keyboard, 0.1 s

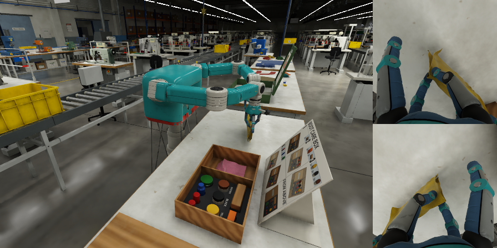R 367 479 977, 4 100 0, -97 4 23, 0, tips 0 -4 124, 75 0 122, 0 10 124, -76 0 122. L 424 482 1197, 4 100 0, 97 -4 -23, 0, tips 0 1 125, 76 0 122, 0 -12 125, -75 0 122. Base. Camera 616, 0 43 90, 100 1 0

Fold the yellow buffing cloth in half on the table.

R> a6 f6 w1 l1 L> a6 f5 w2 k1 l2
